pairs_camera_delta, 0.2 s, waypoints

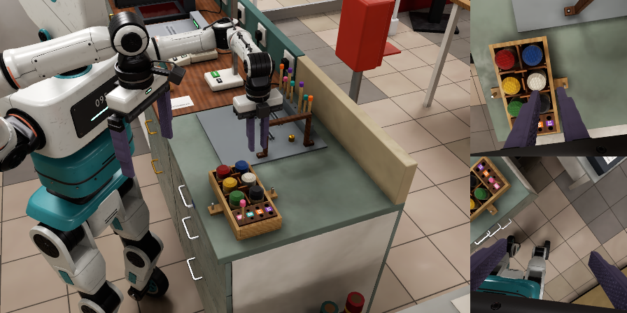R -180 -12 951, 1 76 65, -45 58 -68, 128. L 65 -34 1339, 2 78 63, 94 -23 25, 27. Base. Camera 1024, -1 -76 -64

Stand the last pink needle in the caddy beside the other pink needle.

R: position x=+0 y=+0 z=+0 rotation rx=-0.1 ry=+0.0 rz=+0.0 | L: position x=+13 y=-36 z=+36 rotation rx=+0.3 ry=-0.1 rz=+0.1 | base forward=+0 left=+0 turn_left=+0.0
